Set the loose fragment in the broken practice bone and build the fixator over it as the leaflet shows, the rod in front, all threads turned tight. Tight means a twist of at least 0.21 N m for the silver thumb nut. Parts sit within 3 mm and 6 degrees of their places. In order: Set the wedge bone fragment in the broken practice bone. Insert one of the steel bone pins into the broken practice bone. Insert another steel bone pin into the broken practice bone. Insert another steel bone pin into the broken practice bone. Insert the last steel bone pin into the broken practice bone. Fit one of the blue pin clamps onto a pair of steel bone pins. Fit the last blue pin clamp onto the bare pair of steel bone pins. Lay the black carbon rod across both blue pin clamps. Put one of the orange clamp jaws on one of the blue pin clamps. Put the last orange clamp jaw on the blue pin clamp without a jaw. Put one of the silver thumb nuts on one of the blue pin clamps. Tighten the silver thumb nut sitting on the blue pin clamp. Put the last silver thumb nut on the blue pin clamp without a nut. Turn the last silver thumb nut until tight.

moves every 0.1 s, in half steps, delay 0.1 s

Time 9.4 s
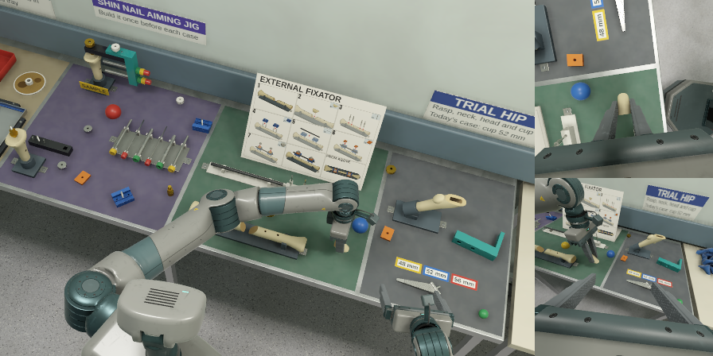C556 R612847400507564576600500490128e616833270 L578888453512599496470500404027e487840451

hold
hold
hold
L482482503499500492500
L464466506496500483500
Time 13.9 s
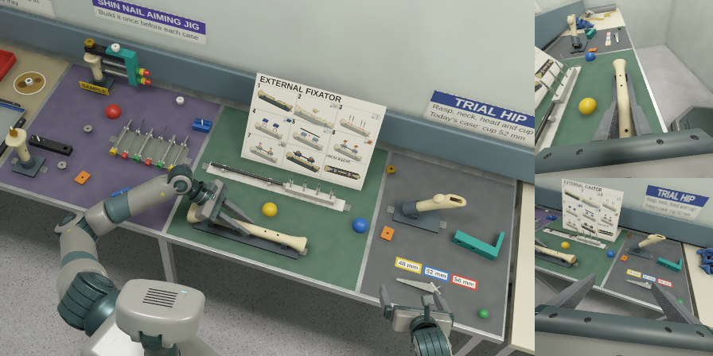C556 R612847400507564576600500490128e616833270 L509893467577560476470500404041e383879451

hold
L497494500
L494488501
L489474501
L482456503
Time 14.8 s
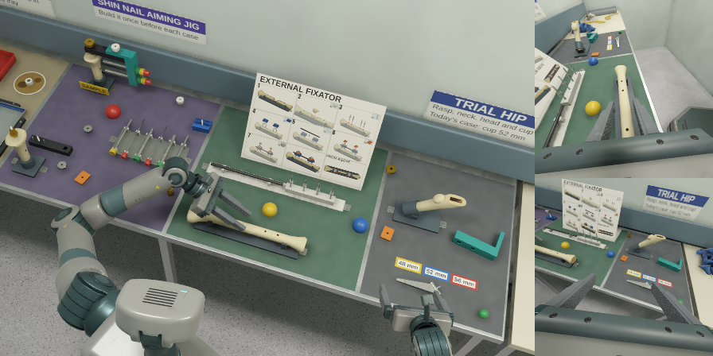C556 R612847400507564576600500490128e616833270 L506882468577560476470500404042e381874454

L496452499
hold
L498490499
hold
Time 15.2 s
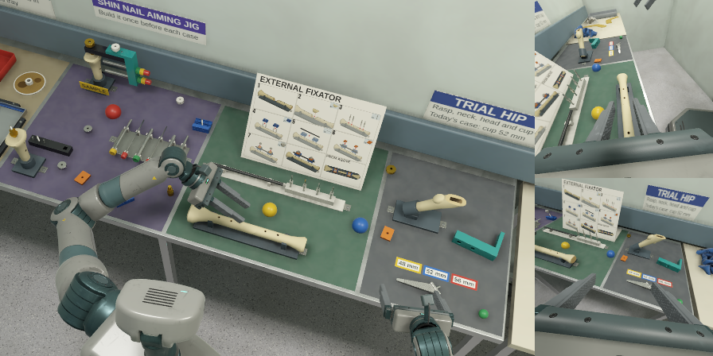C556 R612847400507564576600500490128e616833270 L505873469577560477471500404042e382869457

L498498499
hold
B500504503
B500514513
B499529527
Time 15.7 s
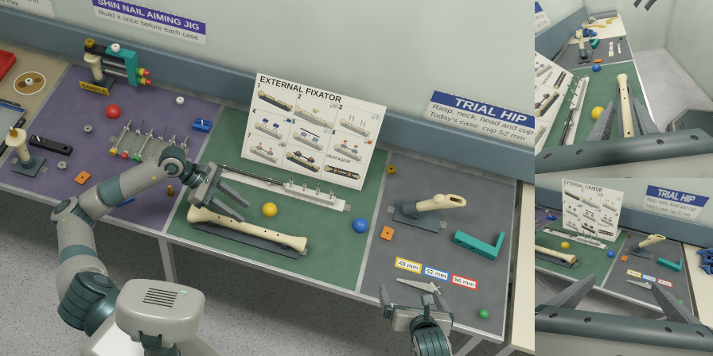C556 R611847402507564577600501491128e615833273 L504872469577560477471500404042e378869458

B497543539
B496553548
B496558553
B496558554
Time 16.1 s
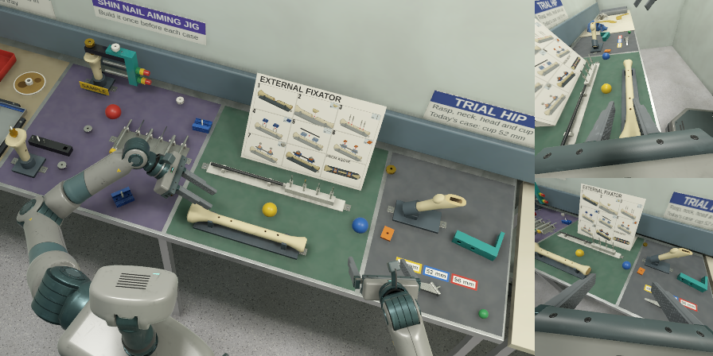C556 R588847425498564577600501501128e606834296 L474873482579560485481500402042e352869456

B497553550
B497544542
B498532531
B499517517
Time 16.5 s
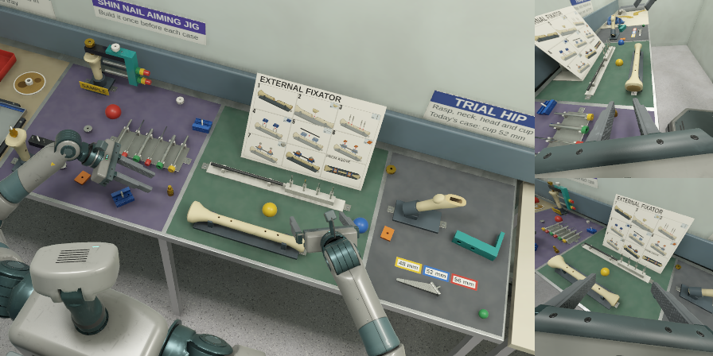C556 R550847455488564575599500516128e589833329 L430873493580559497496500400042e314869451

hold
hold
hold
hold
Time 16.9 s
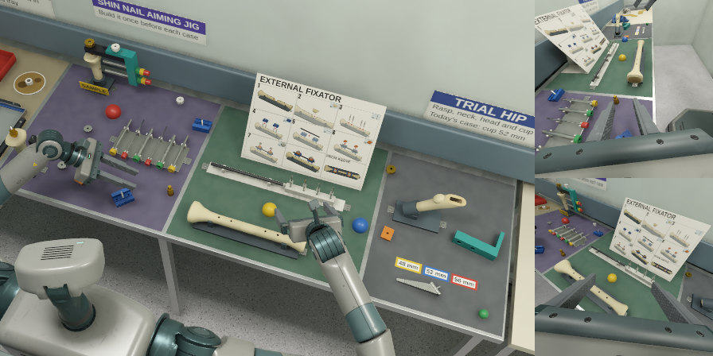C556 R544847459485564575598500519128e585833335 L422872494580560499499500400042e307869449

hold
hold
hold
hold
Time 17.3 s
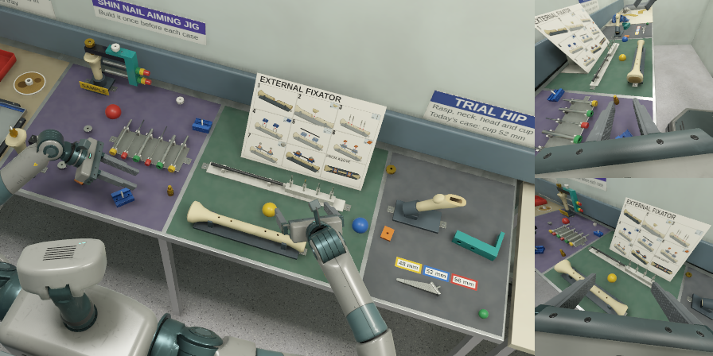C556 R543847459485564575598500519128e585833335 L422872494580560499499500400042e307869448

R509508510500502500487 L487492503500494500500
R518518525500504500460 L472484508500486500500
R531534547500508500461 L450470516500476503500
R544546563500510500460 L434460523500466503500
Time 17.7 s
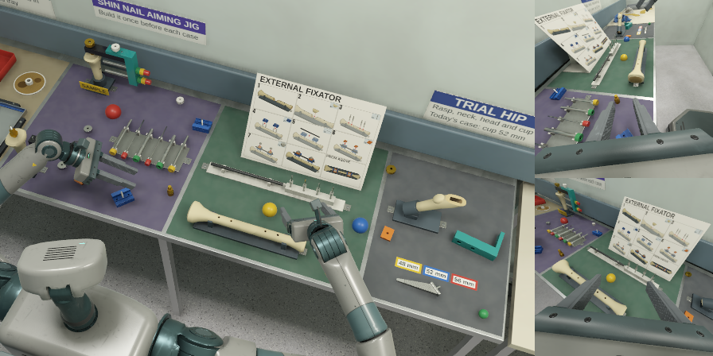C556 R545849461486564575598501518089e585835337 L420872495580560502502500400042e305869448

R554556573498512499466 L422452529500458503500
R557558579498512499473 L415450531499456502500
R559562580498514499500 L412448531499454502500
R560564584500514497500 L409448531500454503500
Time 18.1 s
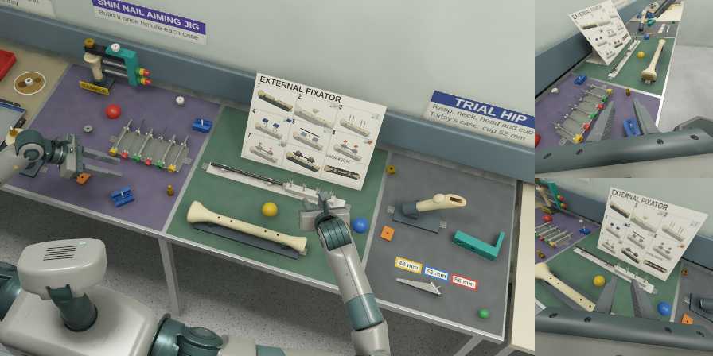C556 R554858473490565575599501512024e583845346 L407864500576561520525500403042e294861442

R563566586500516497500 L409448531500454503500
R565566588500516497500 L409446531499456504500
R560560581500514500500 L412448528497456503500
R551554571500512500500 L416452526499458502500
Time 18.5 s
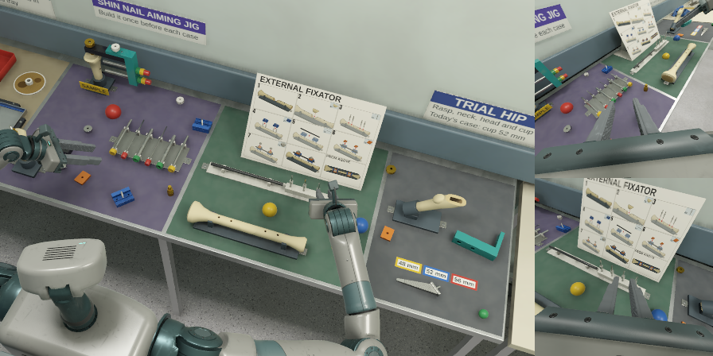C556 R565870489497566575600500504024e578854359 L391855506567563540551500414042e284851436

R539536550501510498500 L432462519499466502500
R524522530 L450472513499476502500
R513508513501504498500 L472484505499486502500
L487492503
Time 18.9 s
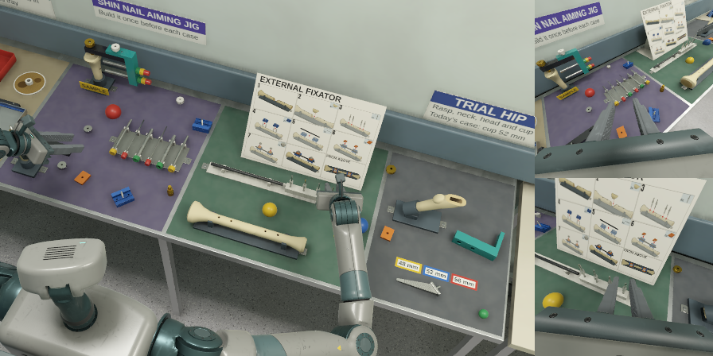C556 R572878499501566575600500498024e574858367 L379848510556564553569500427042e278843433

hold
hold
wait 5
R503498497 L500498497
hold
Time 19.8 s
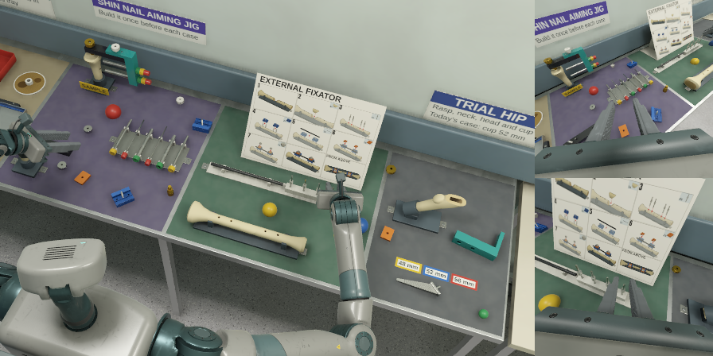C556 R573878500502566575600500497024e574858368 L377847511554565554571500429042e278842432

hold
hold
R502508501 L500498497
R502520504
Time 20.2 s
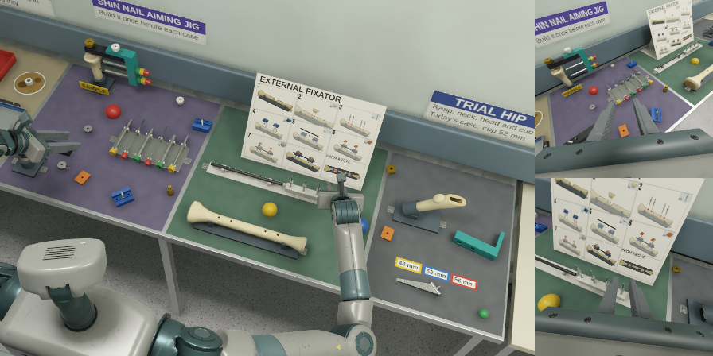C556 R573878500502566575600500497024e574858367 L377847510554565554571500429042e278842432

R504540508
R504552511
R504556508
R501548506
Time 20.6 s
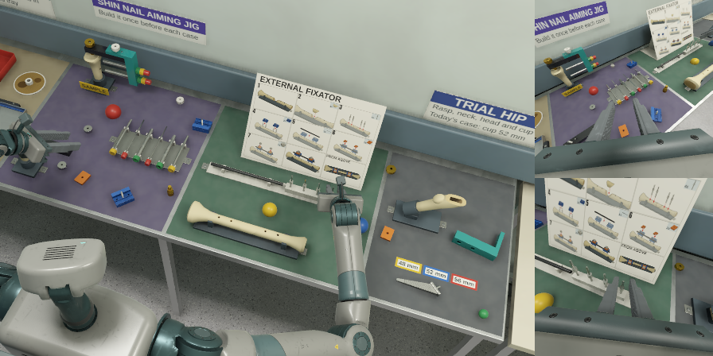C556 R574886502502566575600500497024e573861368 L377847510554565554571500429042e278842433

R502532501
R500520500
hold
hold
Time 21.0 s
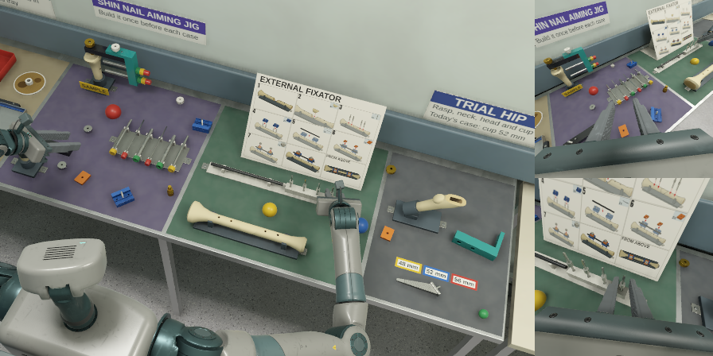C556 R574892502502566575600500497024e571864368 L377847510554565554571500429042e278842433

hold
R500498497500500500476
hold
hold
hold
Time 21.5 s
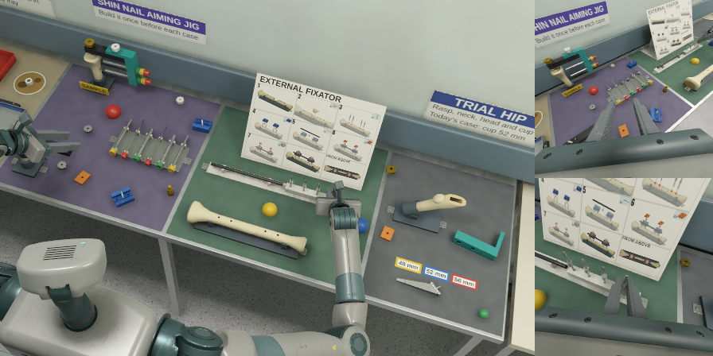C556 R574892502502566575600500497011e571864368 L377847510554565554571500429042e278842432

R504492498
R503482497
R503466497
R503450497
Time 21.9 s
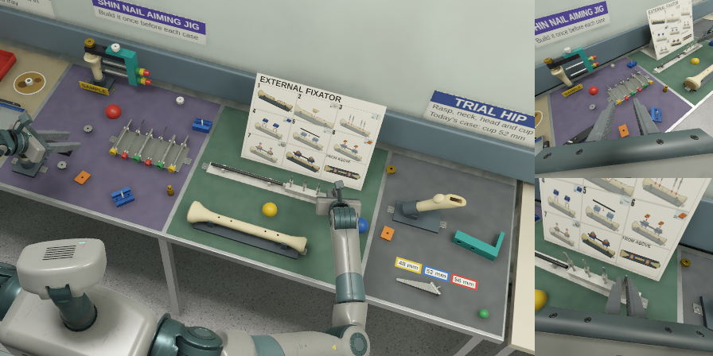C556 R574891502502566575600501497011e571864368 L377847510554565554571500429042e278842432

R503444497
R503442497
R500454500
R500472500
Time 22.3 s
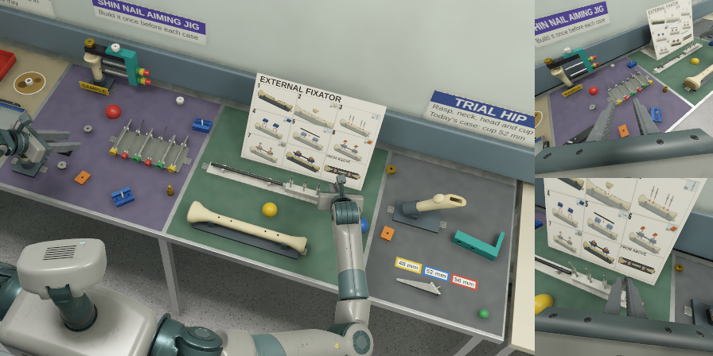C556 R575883502502566575600500497011e573860369 L377847510554565554571500429042e278842433

hold
R500496497
hold
hold
R487494487500498500500
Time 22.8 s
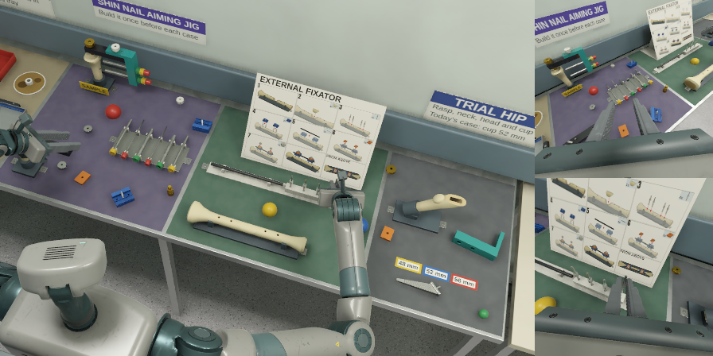C556 R575879502502566575600500497011e573859370 L377847510554565554571500429042e278842433

R473490473500494500500
R449484452500486500500
R426478436500480500500
R405476426500474500500
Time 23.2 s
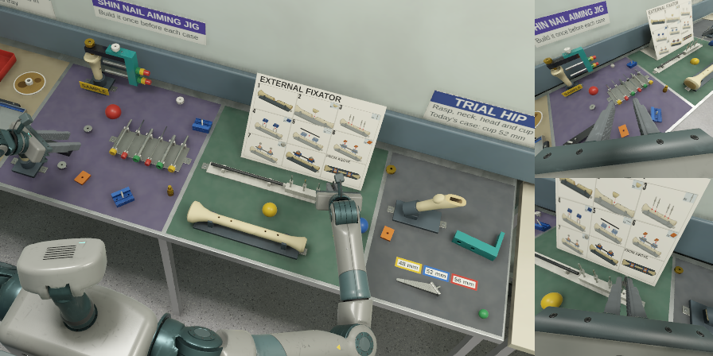C556 R570878499500566575600500500011e575858366 L377847510554565554571500429042e278842432

R391478428500472500500
R382482433500472500500
R376484439499472502500
R374484445499472502500
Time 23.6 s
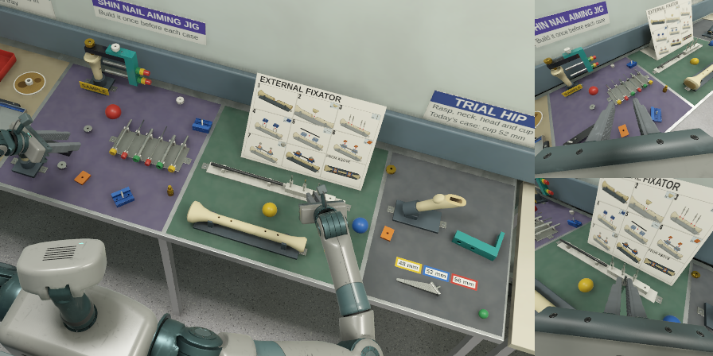C556 R553875486489565575599499516011e577856357 L377847510554565554571500429042e278842432

R372486448499472502500
R368488453500472500500
R367490457500472500500
R366492464500470500500
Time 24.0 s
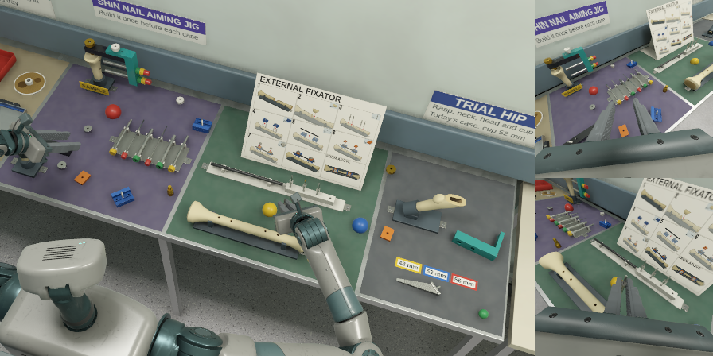C556 R530872477477566572595499531011e577857355 L377847510554565554571500429042e278843433

R365496468500470500500
R365498478502468501500e477526556
R368502487502466501500
R378508503500464500500
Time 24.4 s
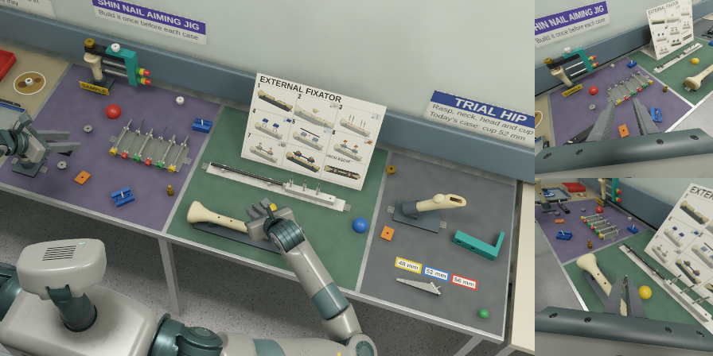C556 R506872472465566567588498548011e574861363 L377847510554565554571500429042e278843433

R395514517500464500500
R426522524500472500500
R454524524502480501500
R479520513
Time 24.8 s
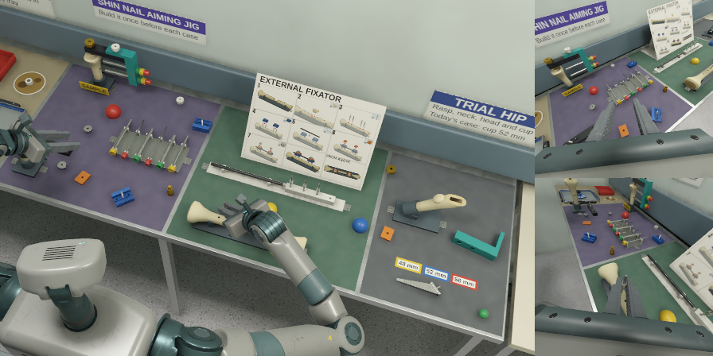C556 R487874474452566558576498565011e568866375 L377847511554565554571500429042e278843433

R493514505500496500500
hold
hold
R501500498
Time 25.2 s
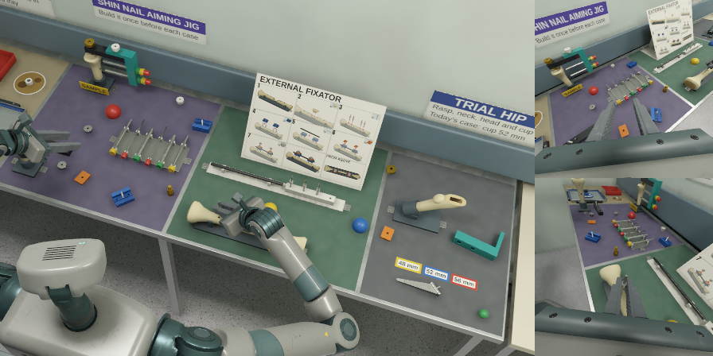C556 R484877476449566556573499569011e566868377 L377847510554564554571500429042e278843433

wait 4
R500500497
R500504497
R500506497
R500510497
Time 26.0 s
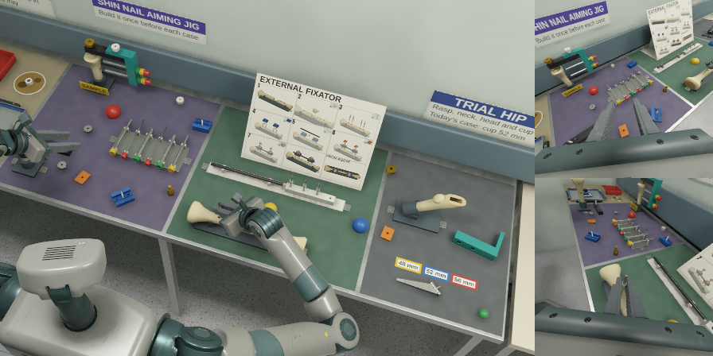C556 R484878476449566556573499568011e566868377 L377847510554565554571500429042e278843433

R500514497
R500522497
R501528498499500502500
R503530497
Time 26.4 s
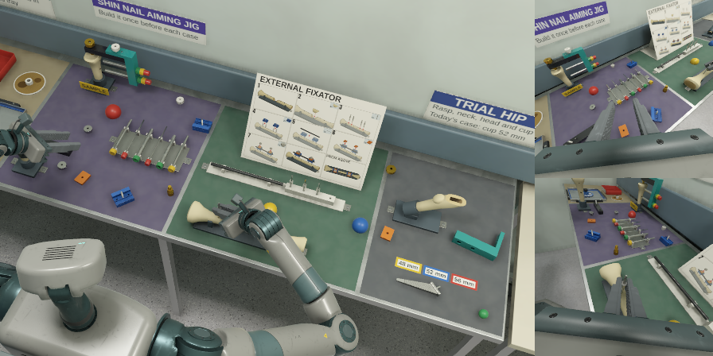C556 R484880476449565556573499569011e565869376 L377847510554564554571500429042e278843433

R503522497
R503514497
R503510497
hold
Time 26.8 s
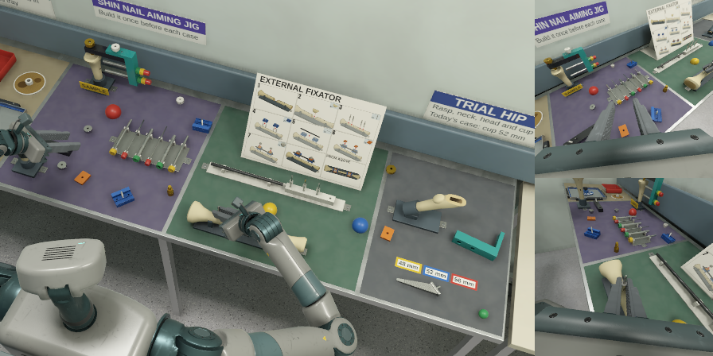C556 R484884476448565556573499569011e565871374 L377847510554564554571500429042e278843433

hold
hold
hold
R503500497500500500515
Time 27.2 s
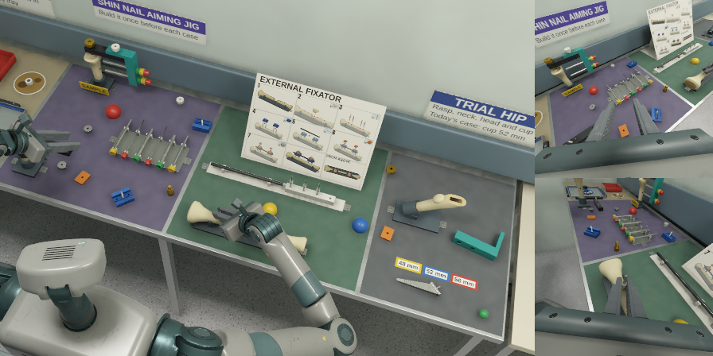C556 R484885476448565555573499569011e565871374 L377847510554565554571500429042e278843433

hold
hold
hold
R500494497
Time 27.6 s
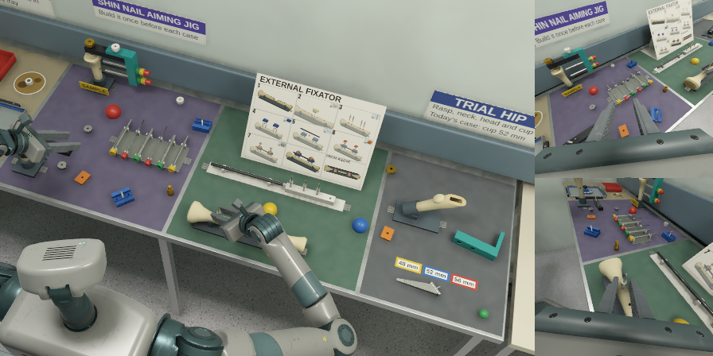C556 R484885476448565555573500569026e565871374 L377847510554565554571500429042e278843433

R502486494
R506474492
R519454490500502500500
R532434490500506500500
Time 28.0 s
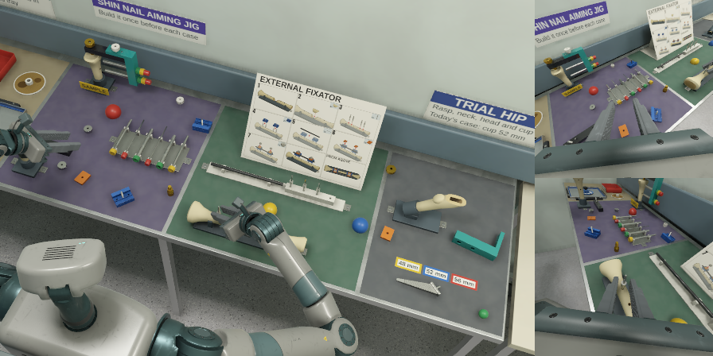C556 R484883476448565555573500569026e565870374 L377847510554565554571500429042e278843433

R554424501500516500500
R577426514500524500500
R599440531500532500500
R616454542500536500497
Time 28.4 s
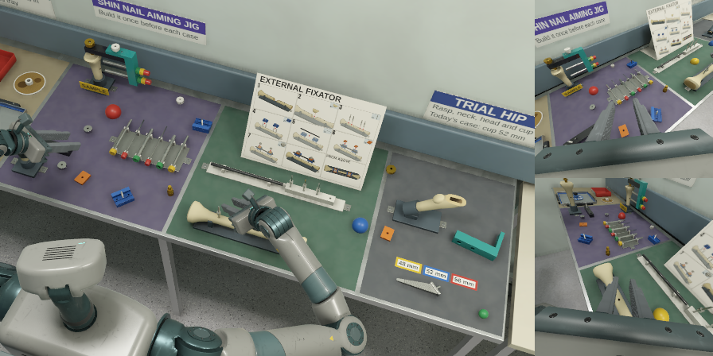C556 R495870477454565560580500561026e570864374 L377847510554564554571500429042e278843433

R627472548500536500500
R631482549500536500500
R632494550500534500500
R632500550501534498500
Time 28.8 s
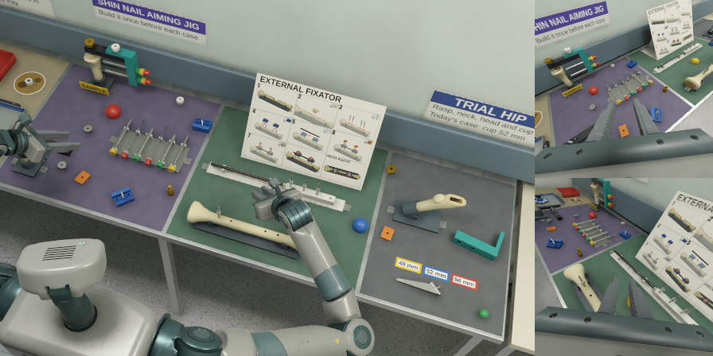C556 R520865486470566569592500540023e574858371 L377847510554564554571500429042e278843433

R631508549501532498500
R629516548500534500500
R629526548500536500500
R625534544500536500500
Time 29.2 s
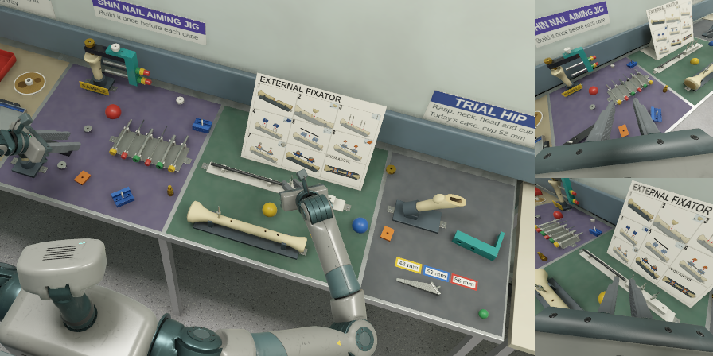C556 R540867494482566573597501523023e574857370 L377847510554564554571500429042e278843433

R610544540501536498500
R594548531500532497500
R565542522501526498500
R541530513500518500500
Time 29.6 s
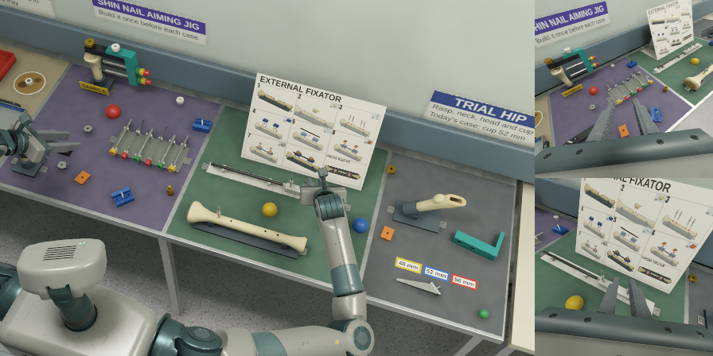C556 R560875501498566575600500503023e573859371 L377847510554565554571500429042e278843433

R519516505
hold
hold
hold
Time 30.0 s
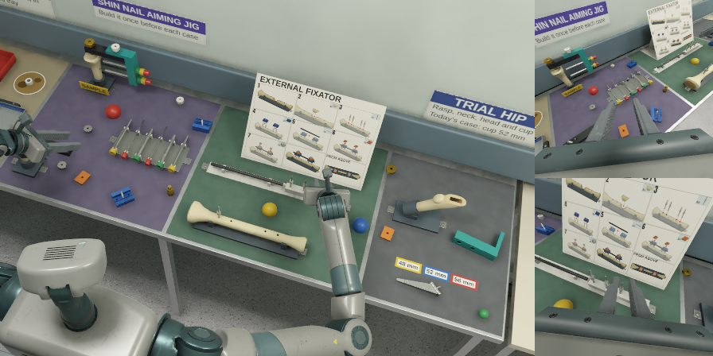C556 R563878503502566575600501497023e572861372 L377847510554565554571500429042e278843433

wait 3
R499510502
R499522504
R500540510
R500552513
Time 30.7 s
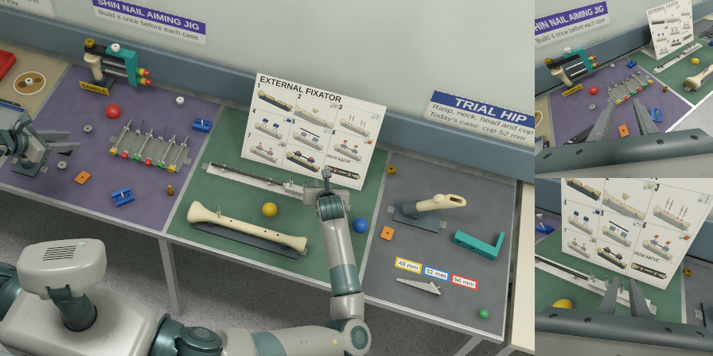C556 R563880503502566575600501497023e571861372 L377847510554565554571500429042e278843433

R498554512
R498548509501500498500
R499534504
R500520500
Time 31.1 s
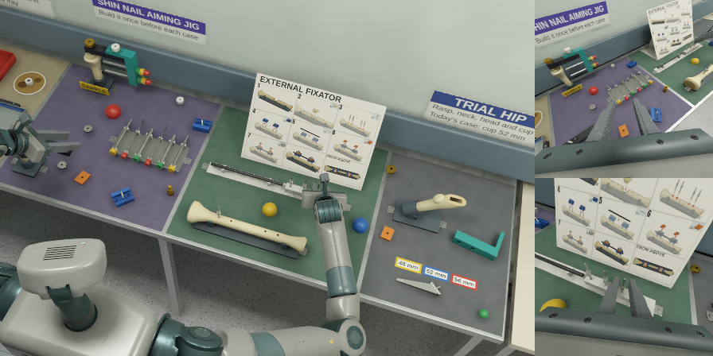C556 R563889506502566575600501497023e569865373 L377847510554565554571500429042e278843433

hold
hold
hold
R498498499500500500477
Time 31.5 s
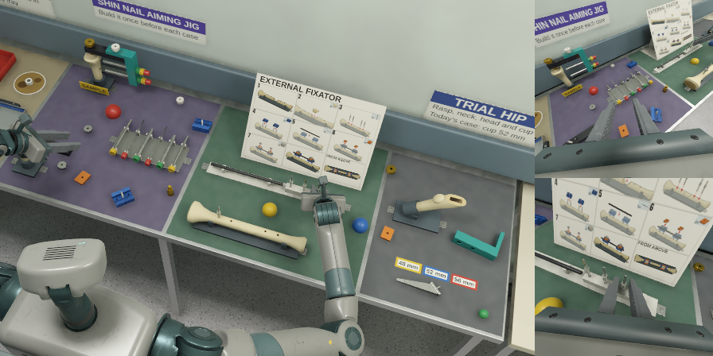C556 R563892506502566575600500497023e568867372 L377847510554565554571500429042e278843433

hold
hold
hold
R500492497
R500482497
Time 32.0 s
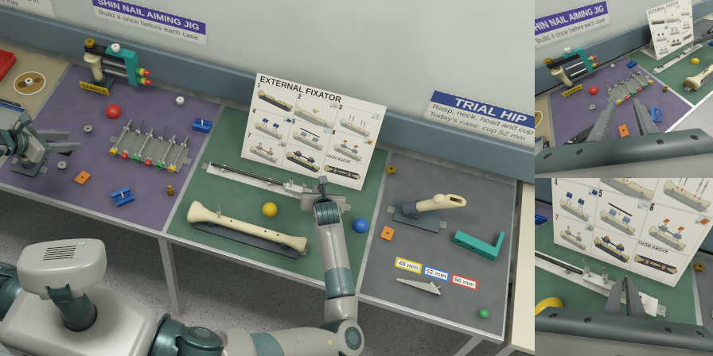C556 R563892506502566575600500497011e568867372 L377847510554565554571500429042e278843433

R501468498
R501452498
R501444498
R500442497
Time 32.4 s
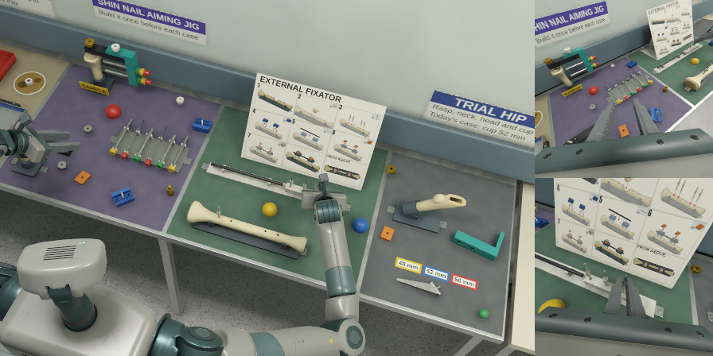C556 R563888506502566575600500497011e569865373 L377847510554565554571500429042e278843433

R500456497
R498474499
R498490499
hold
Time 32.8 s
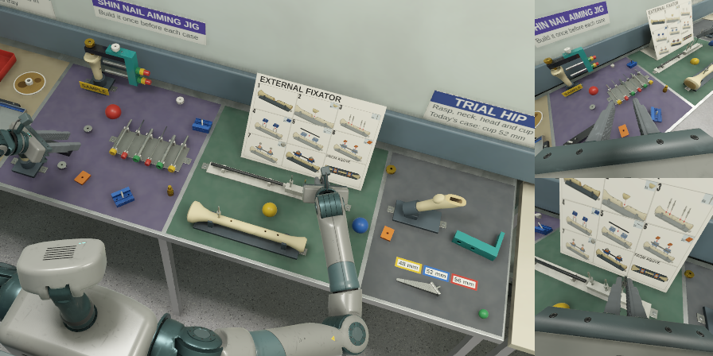C556 R563880506502566575600500497011e570862375 L377847510554565554571500429042e278843433

hold
R482490477500494500500
R463484454500488500500
R438478428500480500500
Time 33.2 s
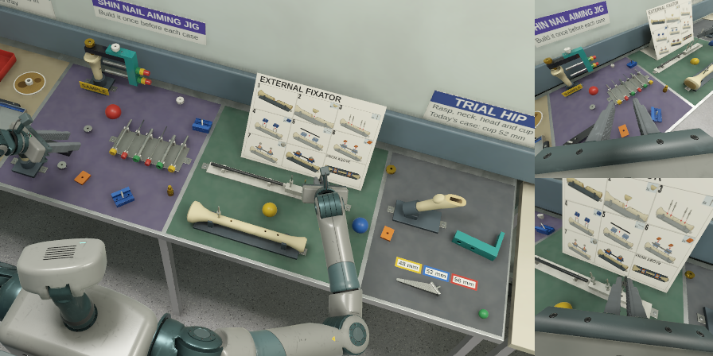C556 R561879504501566575600500499011e571861374 L377847511554565554571500429042e278843433

R420476415500474500500
R402476411500470500500
R393478413500468500500e521480447
R383482419499466502500e516482459
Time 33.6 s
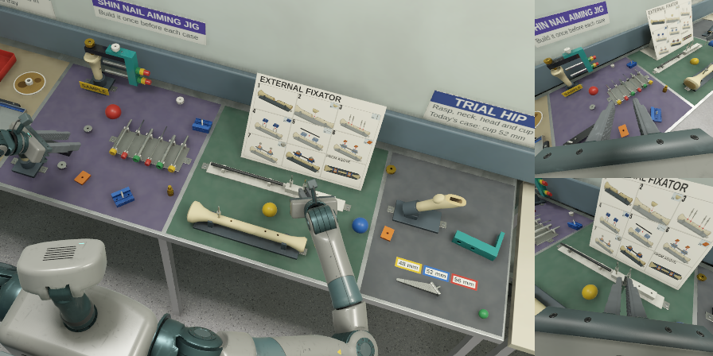C556 R547875490490566575599499514011e575859364 L377847510554564554571500429042e278843433

R379482423499466502500e511486471
R374486429499466502500
R372490435500464500500
R370494444500462500500
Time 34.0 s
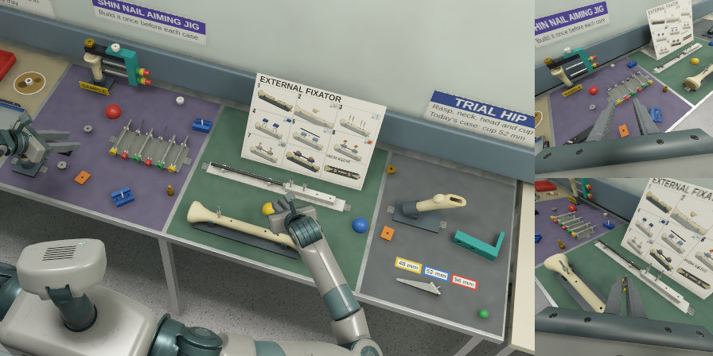C556 R526872477476566571594499533011e577857357 L377847510554565554571500429042e278843433

R369496454502460501500
R376502475500458503500
R390510492499458502500
R417518509499462502500
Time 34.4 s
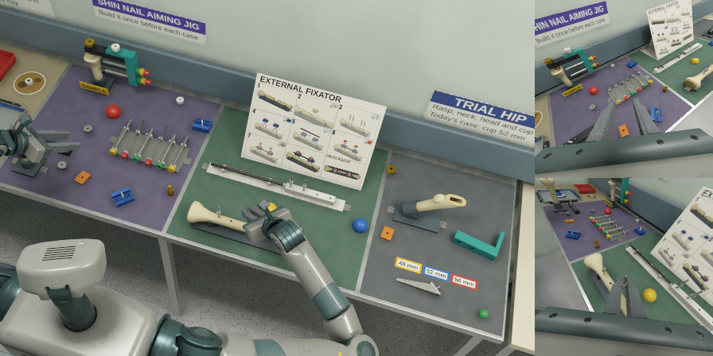C556 R503872470459565564584499555011e575859361 L377847510554565554571500429042e278843433

R443524518500470500500
R470524514502482501500
R486520507
hold
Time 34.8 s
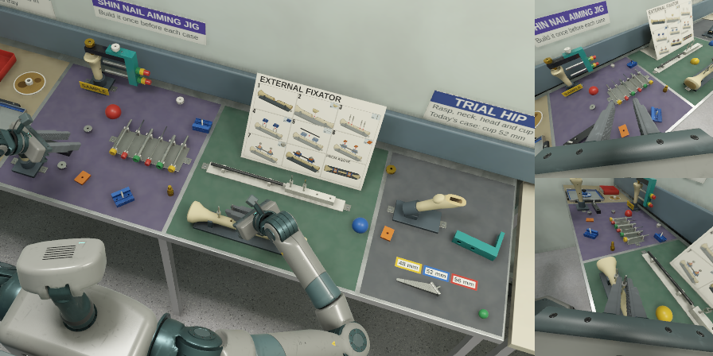C556 R494877473449566555573500568011e571863369 L377847511554565554571500429042e278843433

R500504500
hold
R501500498
hold
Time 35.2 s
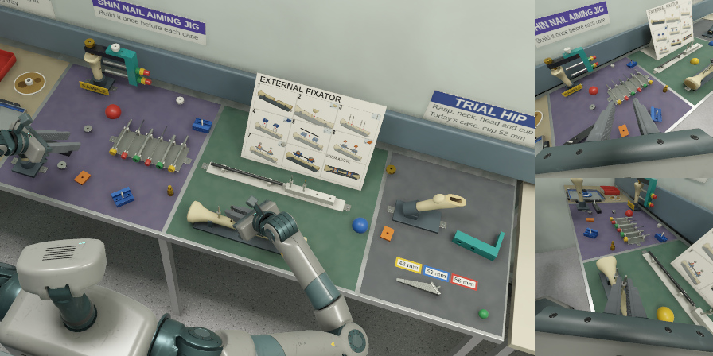C556 R493878474448565556573500568011e571864369 L377847510554565554571500429042e278843433

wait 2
R498502499
R498504499500498497500
R498506499
R500508497
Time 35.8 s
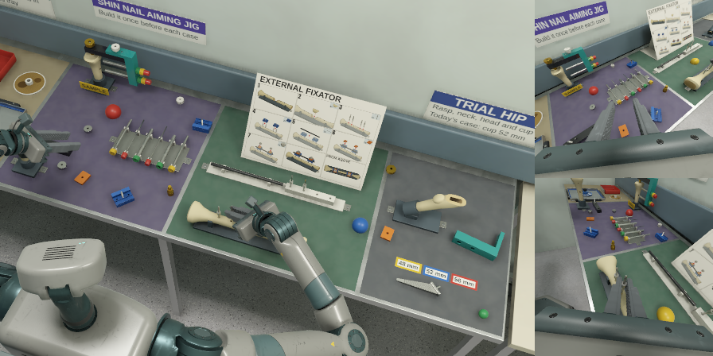C556 R493878473449566555573499569011e570865369 L377847510554565554571500429042e278843433

R500516497
R500522497
R500526497
R501526498
